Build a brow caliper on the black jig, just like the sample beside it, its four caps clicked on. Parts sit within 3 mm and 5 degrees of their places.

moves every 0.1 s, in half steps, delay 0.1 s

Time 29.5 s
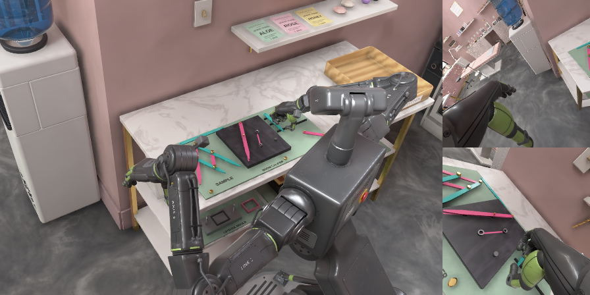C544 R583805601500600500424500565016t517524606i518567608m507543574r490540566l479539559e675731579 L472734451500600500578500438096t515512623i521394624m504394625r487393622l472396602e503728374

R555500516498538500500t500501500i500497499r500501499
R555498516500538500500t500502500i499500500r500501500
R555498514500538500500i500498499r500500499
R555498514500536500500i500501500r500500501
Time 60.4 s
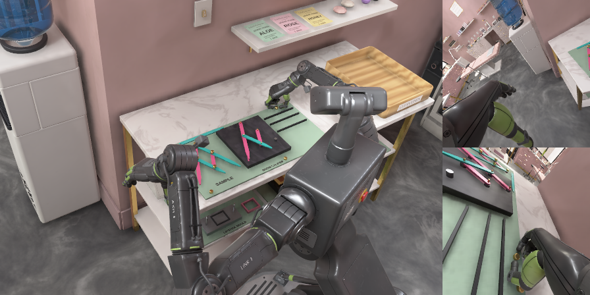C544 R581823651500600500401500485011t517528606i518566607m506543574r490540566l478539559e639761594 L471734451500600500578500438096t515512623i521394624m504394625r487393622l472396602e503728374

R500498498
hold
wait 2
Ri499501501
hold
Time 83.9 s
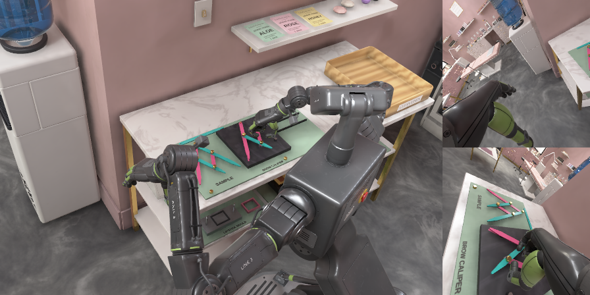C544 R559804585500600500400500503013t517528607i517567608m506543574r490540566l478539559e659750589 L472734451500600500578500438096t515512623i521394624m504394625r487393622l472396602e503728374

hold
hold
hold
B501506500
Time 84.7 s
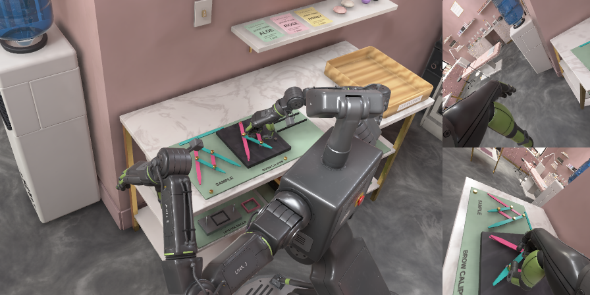C544 R552804578500600500400500503012t517528607i517566608m506543574r490540566l478539559e651751582 L464734444499600500578500438096t515512623i521394624m504394625r487393622l472396602e496729366

B507555500
B507559501
B507560501
B507559500
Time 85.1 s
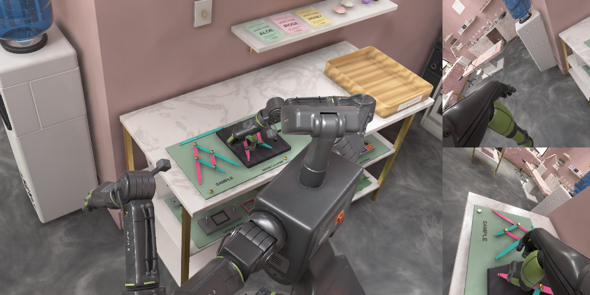C544 R533804560500600500400500503012t517528607i517566608m506543574r490540566l478539559e633750564 L446734425500600500578500438096t515512623i521394624m504394625r487393622l472396602e478728348

B506556500
B505551500
B505542500
B504533500
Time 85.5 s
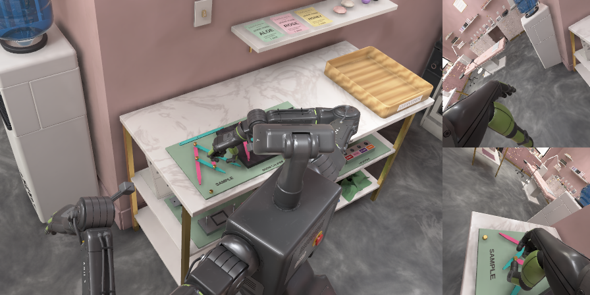C544 R518804543500600501400500503012t517528607i517566608m506543574r490540566l478539559e618750548 L430734409500600500578500438096t515512623i521394624m504394625r487393622l472396602e462728333

B503522500
B501510500
R504500502
hold
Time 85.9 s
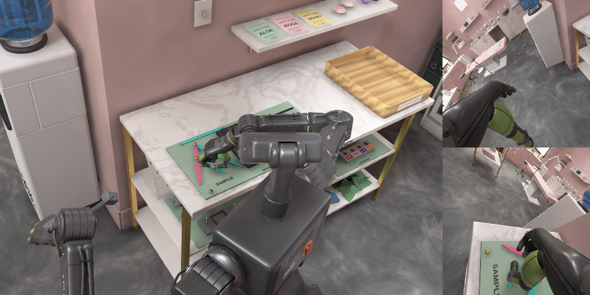C544 R514804540500600500400500503012t517528607i517566608m506543574r490540566l478539559e614750544 L426734405500600500578500438096t515512623i521394624m504394625r487393622l472396602e458728328

hold
hold
hold
hold
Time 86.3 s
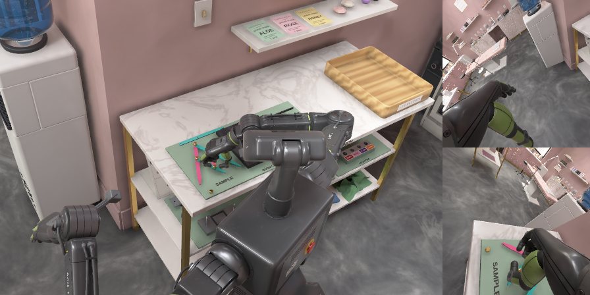C544 R514804540500600500400500503012t517528607i517566608m506543574r490540566l478539559e614751544 L426734405500600500578500438096t515512623i521394624m504394625r487393622l472396602e458728329

hold
hold
R495500522500502500500
R489502543500506500500
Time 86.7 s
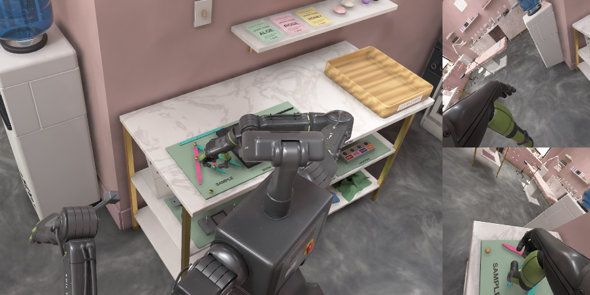C544 R513804541500600500400500503012t517528607i517566608m506543574r490540566l478539559e613751544 L426734405500600500578500438096t515512623i521394624m504394625r487393622l472396602e458728328

R482504559500518500500
R479504567500530500500
R479504571500536500500
R479502571500538500500
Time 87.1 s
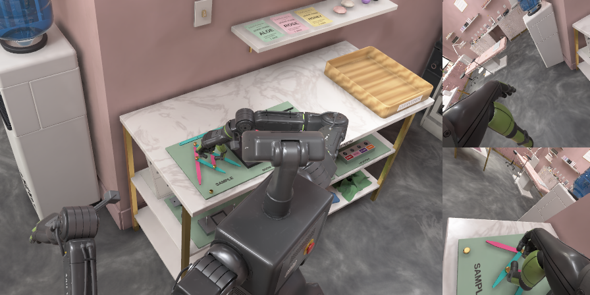C544 R509805555500600500403500522012t517528607i517566608m506543574r490540566l478539559e608755546 L426734405500600500578500438096t515512623i521394624m504394625r487393622l472396602e458728328

R481502571502538500500
R479502571502538502500
R479504571500538502500
R479504571500538500500
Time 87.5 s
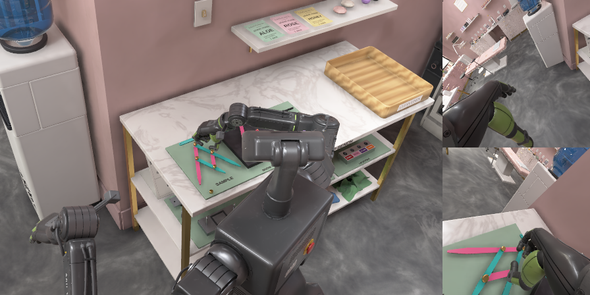C544 R505806571500600499413500549012t517528607i517566608m506543574r490540566l478539559e601759547 L426734405500600500578500438096t515512623i521394624m504394625r487393622l472396602e458728329

R479504571502538500500
R479504569502536500500
R481504569502536500500
R481502569502536500500
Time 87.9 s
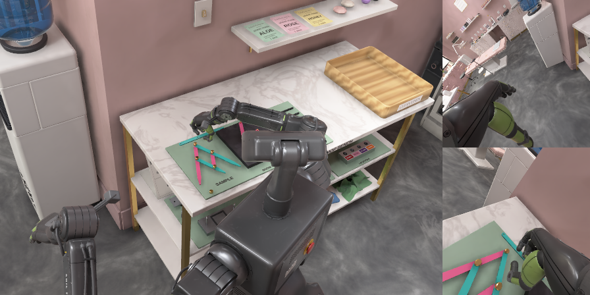C544 R500807584500600499427500568012t517528607i517566608m506543574r490540566l478539559e594763548 L426734406500600500578500438096t515512623i521394624m504394625r487393622l472396602e458728329

R482502561502532500500
R485502549500524500500
R492500532500512500500
R497498516502504500500
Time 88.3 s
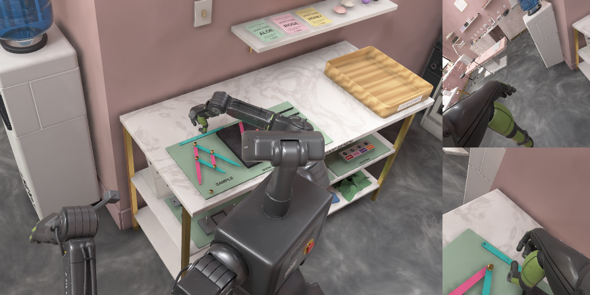C544 R496808597500600499443501582012t517528607i517566608m506543574r490540566l478539559e582766549 L426734406500600500578500438096t515512623i521394624m504394625r487393622l472396602e458728329

R500498506
hold
R502498498
hold
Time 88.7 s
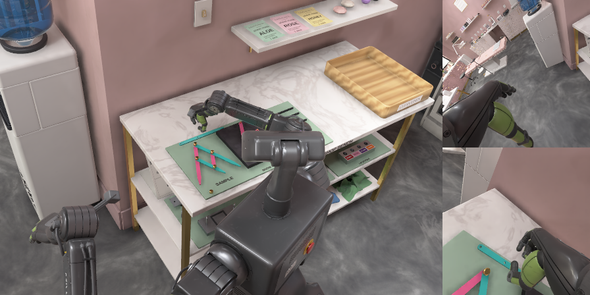C544 R496808598500600500443500582012t517528607i517566608m506543574r490540566l478539559e581766549 L426734406500600500578500438096t515512623i521394624m504394625r487393622l472396602e458728329

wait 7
R502496498
hold
hold
R502498500
hold
hold
hold
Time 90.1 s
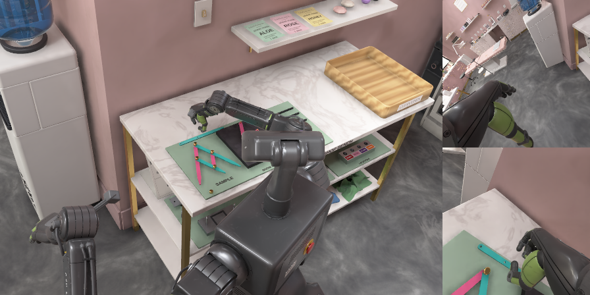C544 R496808598500600500443500582012t517528607i517566608m506543574r490540566l478539559e582766549 L426734406500600500578500438096t515512623i521394624m504394625r487393622l472396602e458728329

hold
R502516498
R502534498
R502544496500502500500e500510496
R500542498500504500500
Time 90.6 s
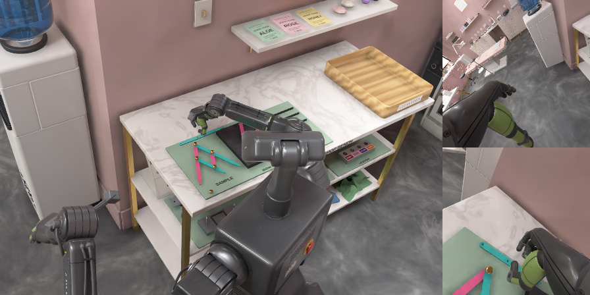C544 R496814597500600500444500583012t517528607i517566608m506543574r490540566l478539559e582767548 L426734406500600500578500438096t515512623i521394624m504394625r487393622l472396602e458728328

R502530498500504500500
R502516498
R500504498
R500500498
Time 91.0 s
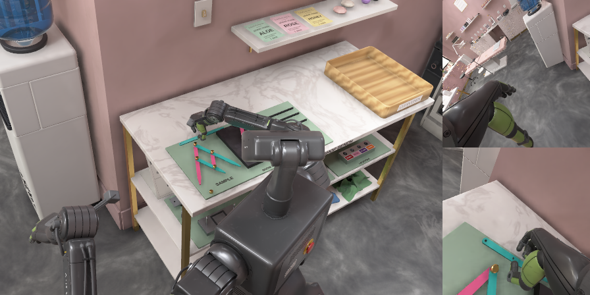C544 R496819597500600500445500584012t517528607i517566608m506543574r490540566l478539559e581769548 L426734406500600500578500438096t515512623i521394624m504394625r487393622l472396602e458728329

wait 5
R502500500
R500504498
R498508498
R500508498
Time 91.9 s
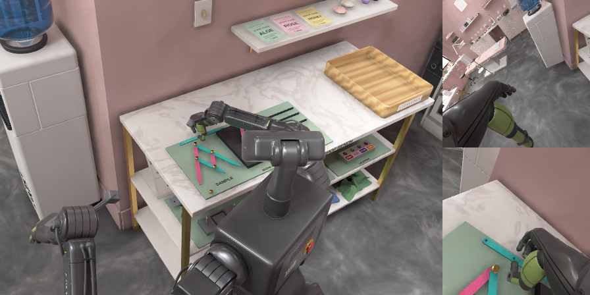C544 R496820597500600500445500584012t517528607i517566608m506543574r490540566l478539559e581769548 L426734406500600500578500438096t515512623i521394624m504394625r487393622l472396602e458728328

R502508500
R502508500
R502506500
R502506498
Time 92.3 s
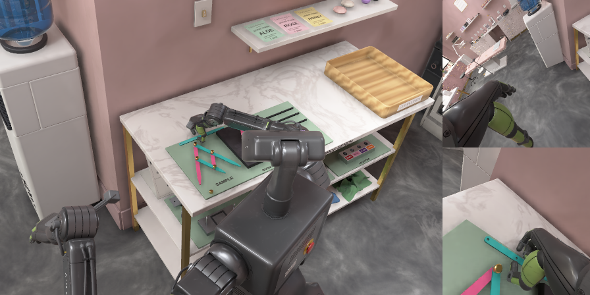C544 R496822597500600500445500584012t517528607i517566608m506543574r490540566l478539559e581770547 L426734406500600500578500438096t515512623i521394624m504394625r487393622l472396602e458728328

R500504498
R500504500
R502498500
hold
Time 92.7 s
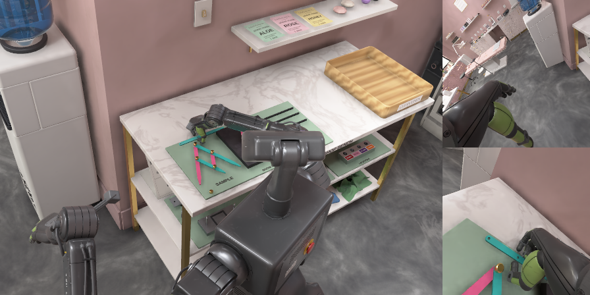C544 R496823597500600500445500584012t517528606i517566608m506543574r490540566l478539559e581771547 L426734405500600500578500438096t515512623i521394624m504394625r487393622l472396602e458728329

hold
hold
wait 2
Rt500505500i500495500
R500498500
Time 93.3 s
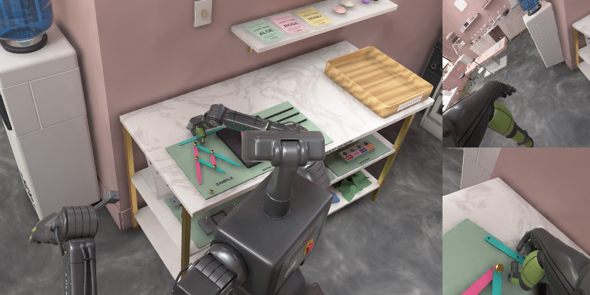C544 R496823597500600500445500584011t517528606i517565608m506543574r490540566l478539559e581770547 L426734406500600500578500438096t515512623i521394624m504394625r487393622l472396602e458728328

hold
Ri500501500
Rt500501500
Rt500502500
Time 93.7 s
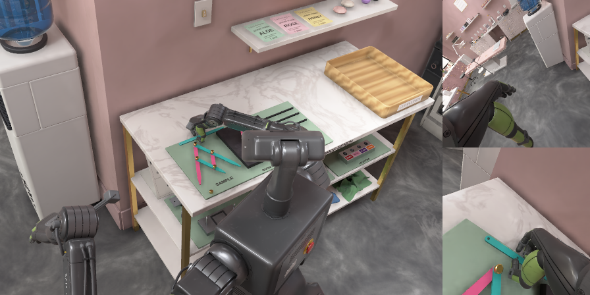C544 R496823597500600500445500584006t517533606i518564608m506543574r490540566l478539559e581770547 L426734406500600500578500438096t515512623i521394624m504394625r487393622l472396602e458728329

Rt500502500
Rt500503500
R502500500
R502502500
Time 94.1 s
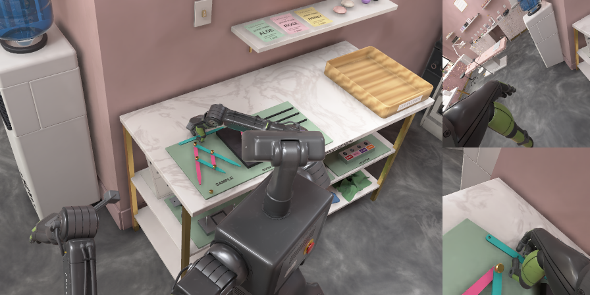C544 R496823597500600500445500584004t517535606i518565608m506543574r490540566l478539559e581771547 L426734406500600500578500438096t515512623i521394624m504394625r487393622l472396602e458728329

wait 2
Rt500498500i500497499
Rt501500499i501495498m500500497r500500497l501500498
hold
Rm500500497r500500497l501500497
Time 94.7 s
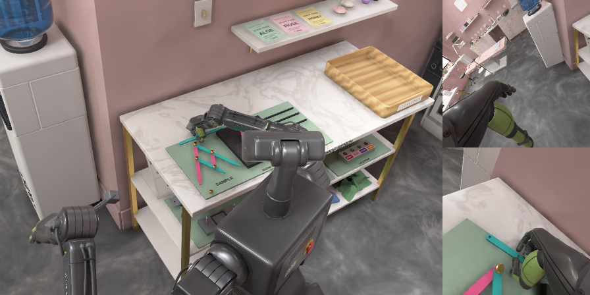C544 R496823597500600500445500584004t518535605i518564608m506544572r490540564l479539558e581771547 L426734406500600500578500438096t515512623i521394624m504394625r487393622l472396602e458728328

Rt500501499m500500497r500500497
Rm500500497r500500497l500500498
Rm500500497r500500497l500500498
R502500496m500500497r500501497l500500498
Rm500500497l500501498
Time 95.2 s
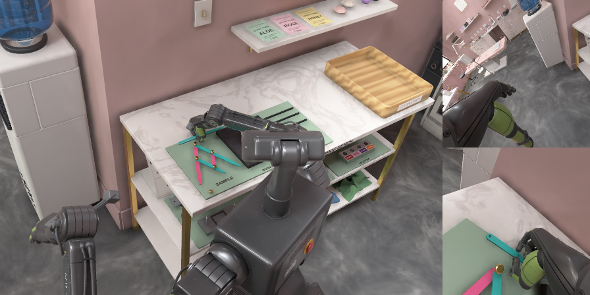C544 R496823597500600500445500584002t518536604i518563607m506544567r490540560l479540554e581771547 L426734406500600500578500438096t515512623i521394624m504394625r487393622l472396602e458728329

R502498500
Rm500501498r500501499l500501499
R502498498t500501500i500496499l500501499
Rr500501499
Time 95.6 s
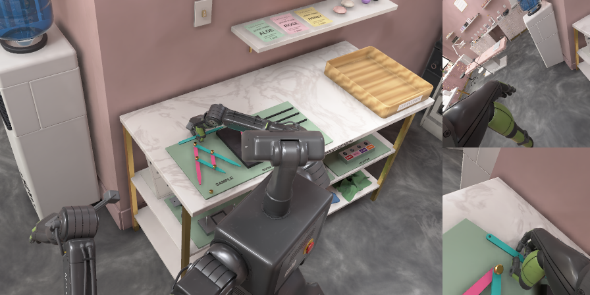C544 R496823598500600500445500584003t518536605i518563607m506544565r490541558l478541553e580771547 L426734406500600500578500438096t515512623i521394624m504394625r487393622l472396602e458728328

Rr499501499
R502496498
R502494498t500497501i500499499m500499503r500500502l500500502
R502494498t500494502i500501500m500499507r500499504l501497503
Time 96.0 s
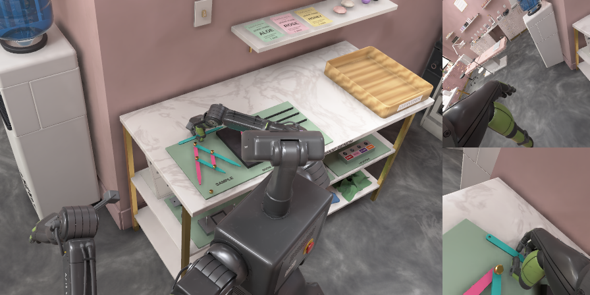C544 R496823598500600500445500584002t518536605i518563608m506544565r490542558l478541553e580771547 L426734406500600500578500438096t515512623i521394624m504394625r487393622l472396602e458728328

Rt500492502i500502500m500499509r500499508l501497505
R502494498i500502500m500500506r500499506l501499505
Rt500497500m500500504r500500504
Rl500500502
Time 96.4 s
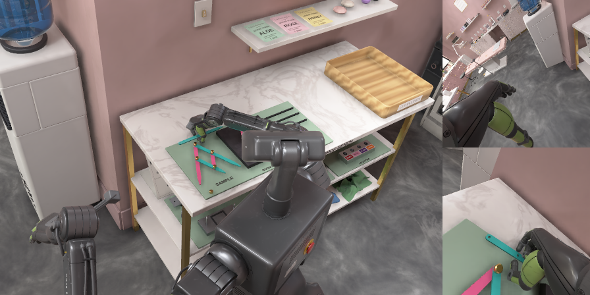C544 R496823597500600500445500584011t518529606i518565608m507543574r490541565l479539559e581770547 L426734406500600500578500438096t515512623i521394624m504394625r487393622l472396602e458728329

Rr500500501l500500501
R502498496
R504496494
R506496494
R506498494
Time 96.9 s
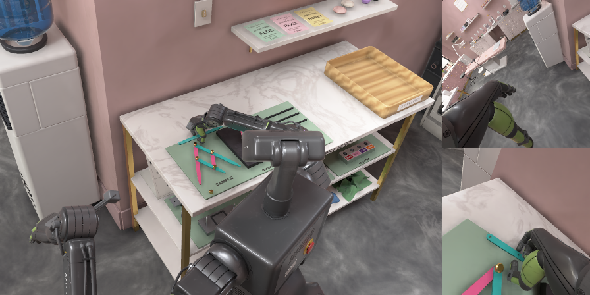C544 R496822597500600500445500584011t518529606i518565608m507543575r490540566l479539560e581770547 L426734406500600500578500438096t515512623i521394624m504394625r487393622l472396602e458728328

R504502496
R502504498
hold
R500502498
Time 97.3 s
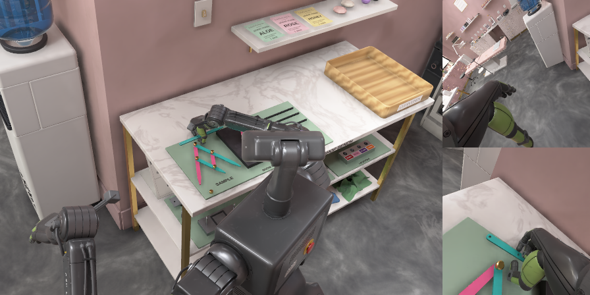C544 R497823596500600500445500584011t518529606i518565607m507543575r490540566l479539560e582771547 L426734406500600500578500438096t515512623i521394624m504394625r487393622l472396602e458728328

hold
R502498500
R502498498
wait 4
Rt500505500i500495500
hold
hold
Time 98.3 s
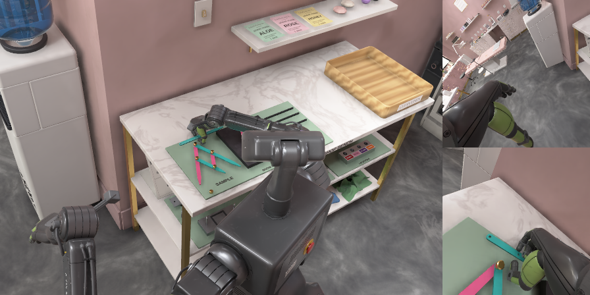C544 R497823596500600500445500584008t518531606i518563608m507543575r490540566l479539560e582771547 L426734406500600500578500438096t515512623i521394624m504394625r487393622l472396602e458728328

Ri501495500
Rt500501500
Rt500501500i501495500
Rt500498500i500499500
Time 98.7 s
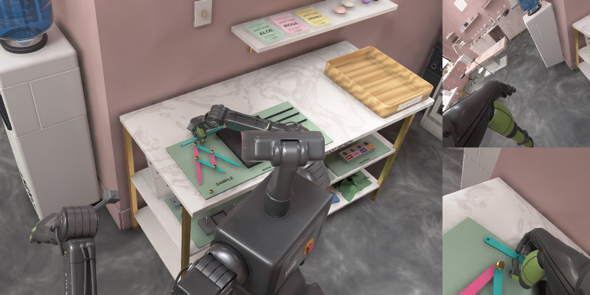C544 R497823596500600500445500584003t518534606i519559608m507543575r490540566l479539560e582770547 L426734406500600500578500438096t515512623i521394624m504394625r487393622l472396602e458728329

Rt500501498i500498498m500500498r500500498l500500499
Rt500503498i500498498m500500497r500500497l501500497
R500500500t500504498i500497498m500500497
R500500500m500500497r500500497l501501497
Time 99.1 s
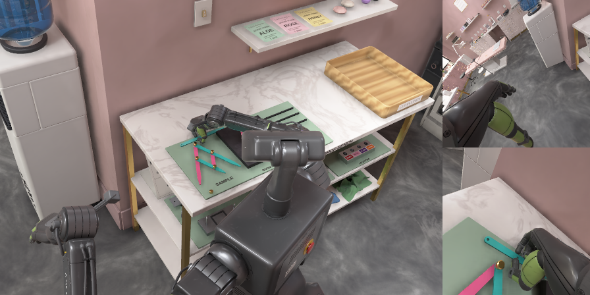C544 R497823596500600500445500584002t518534606i518558607m507543572r490540564l479539558e582771547 L426734406500600500578500438096t515512623i521394624m504394625r487393622l472396602e458728329

Rt500502499m500500497r500500497l500500498
R500502500t500503499m500500497l500500498
Rm500500497r500500497l500500498
Rm500500497l500501498
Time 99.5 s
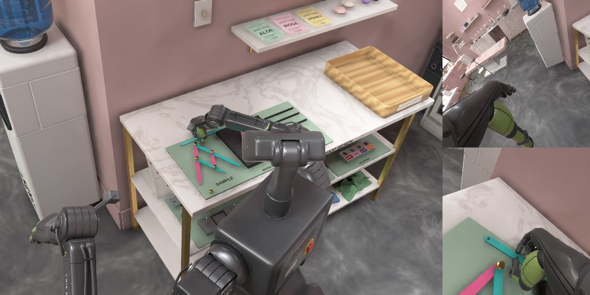C544 R497823596500600500445500584002t518534606i518558607m507543568r490540561l479539555e582771547 L426734405500600500578500438096t515512623i521394624m504394625r487393622l472396602e458728329

Rm500500497r500501498
hold
Rm500501498r500501498l500501499
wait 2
R502498500
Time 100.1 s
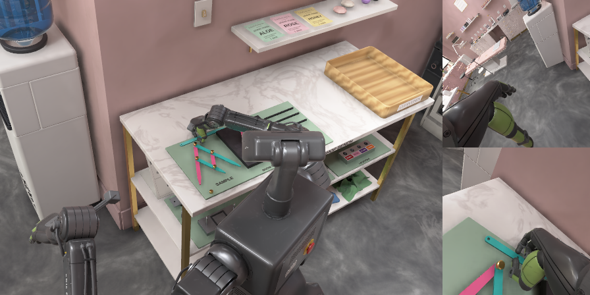C544 R497823596500600500445500584003t517534606i518558607m507544565r490541558l478541552e582771547 L426734405500600500578500438096t515512623i521394624m504394625r487393622l472396602e458728328

R502492500
R500480500t501502499i501497499r500501500
R500464500500504500500t500501500i500498500m500500501r500501501
R504444500500514502500m500500502r500500502l501499501
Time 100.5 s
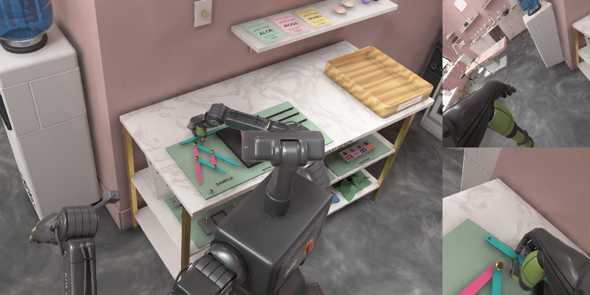C544 R497819596500600500446500584002t518534606i519558607m507544565r490542558l478541552e582769548 L426734406500600500578500438096t515512623i521394624m504394625r487393622l472396602e458728328

R512432501500522502500t500502499i500498499m500500503l501499502
R530436504500530502500i500497499
R550450505500534500500r500500501
R566470508500536500500
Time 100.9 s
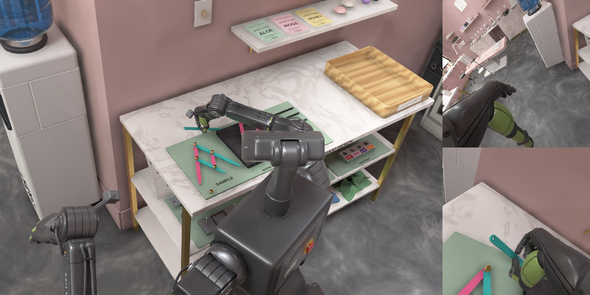C544 R503807597499600500465500594002t518534606i518557608m507544567r490542560l479540554e585766549 L426734406500600500578500438096t515512623i521394624m504394625r487393622l472396602e458728329

R575486511500536502500
R580496509498536502500t500502500
R578498509498536502500t500503501i501496501m499499507r500499506l500499505
R562500508500530500500t500504501
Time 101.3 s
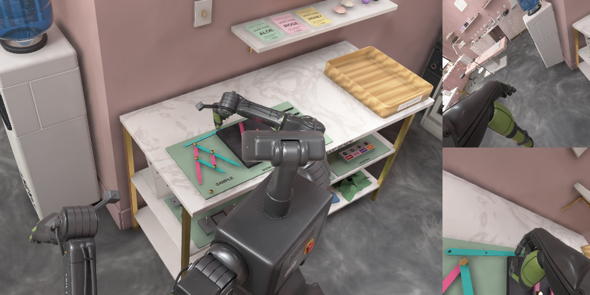C544 R519805599497600500491500600000t518537606i519554607m507544569r490541561l479540555e595763548 L426734406500600500578500438096t515512623i521394624m504394625r487393622l472396602e458728329

R530498504
Rt500504501i500498500
R500498500500500500500t500504500
Rt500500499i500499499
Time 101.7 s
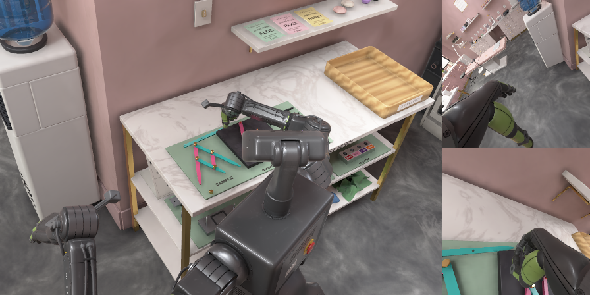C544 R523805600497600500498500600000t518540607i519552609m506543574r490541566l479539559e597763548 L426734406500600500578500438096t515512623i521394624m504394625r487393622l472396602e458728328

Rt500502498i500496498m500500499r500500499l500500499
R496498498i500497498m500500498r500500498
R478500495t500498500i500502499r500500499
R460504491500494500500t500492500i499510500m500500501l500500501
R453506491500482500500t500490500i498514500r500500501
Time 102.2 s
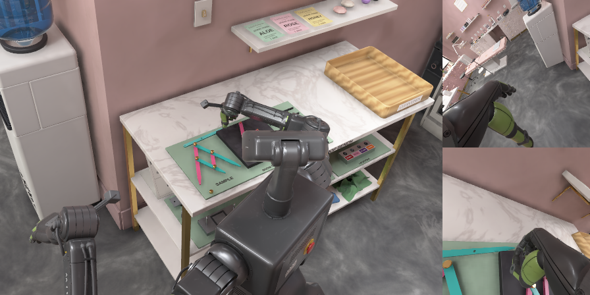C544 R520806599497600500497500600000t517539606i519553608m506543572r490541565l478539558e593764548 L426734406499600500578500438096t515512623i521394624m504394625r487393622l472396602e458728328

R455504491500472498500t500490500
R455504491500466498500
R455506491500464500500
R458512493500464500500
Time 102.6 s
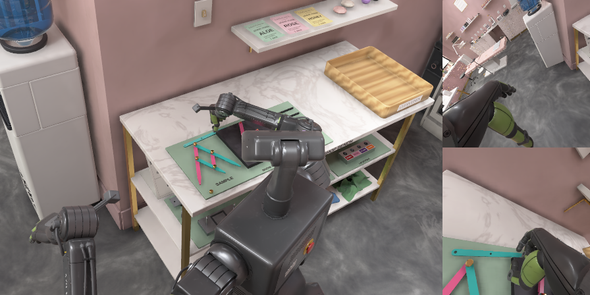C544 R511807598499600500480500598011t517529606i517565608m506543574r490541565l478539560e589765548 L426734406500600500578500438096t515512623i521394624m504394625r487393622l472396602e458728329

R460518491502464500500
R468528494502466500500
R478536495500468500500
R490538497500472498500
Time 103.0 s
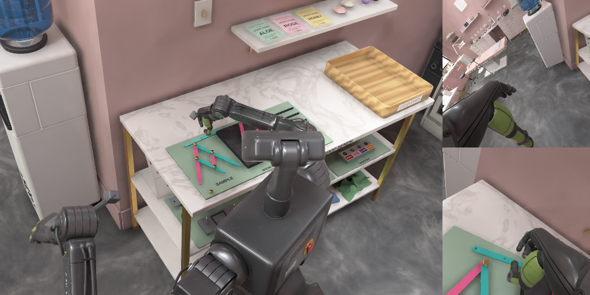C544 R501812596499600500452500588012t518528606i517566608m506543574r490541566l478539560e586768548 L426734406500600500578500438096t515512623i521394624m504394625r487393622l472396602e458728328

R498534498502478500500
R500522500500488500500
R502510500500496500500
hold
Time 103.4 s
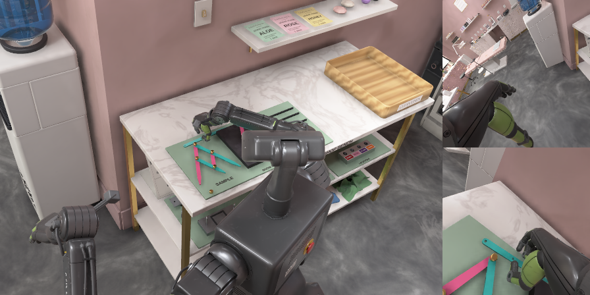C544 R501819596500600500441500581012t518528606i517566608m506543574r490541566l478539560e586769547 L426734406500600500578500438096t515512623i521394624m504394625r487393622l472396602e458728329

R502500498
hold
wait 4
R500500500
R498504500
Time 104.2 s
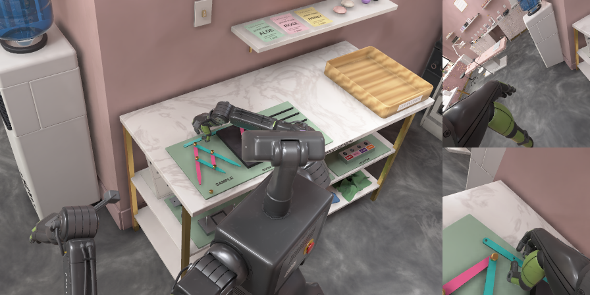C544 R500819596500600500440500580012t518528606i517566608m506543574r490541566l478539560e586769547 L426734406500600500578500438096t515512623i521394624m504394625r487393622l472396602e458728328

R498506498
R500508498
R500508498
R500506500
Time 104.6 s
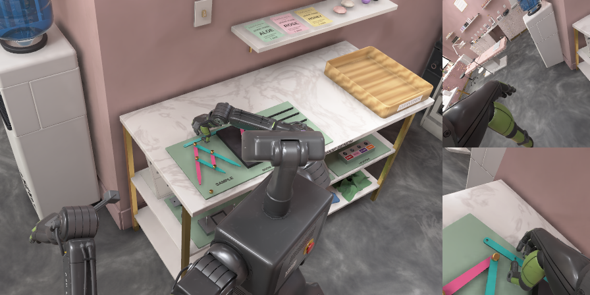C544 R500821596500600500440500580012t518528606i517566608m506543574r490541566l478539560e586770547 L426734406500600500578500438096t515512623i521394624m504394625r487393622l472396602e458728328

R502506500
R502506500
R502504498
R500504498
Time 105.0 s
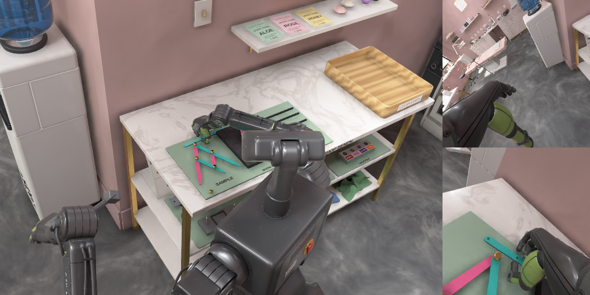C544 R500823596500600500441500580012t518528606i517566608m506543574r490541566l478539560e586771547 L426734406500600500578500438096t515512623i521394624m504394625r487393622l472396602e458728329

R500504498
R502498498
hold
Ri500501500
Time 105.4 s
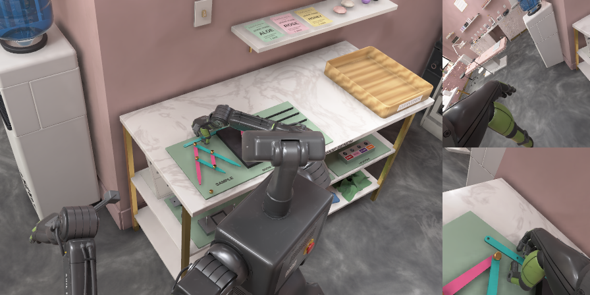C544 R500823596500600500441500580012t518528606i517566608m506543574r490541566l478539560e586771547 L426734406500600500578500438096t515512623i521394624m504394625r487393622l472396602e458728329

R500498500
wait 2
Rt500505500i500496500
hold
Ri500495500
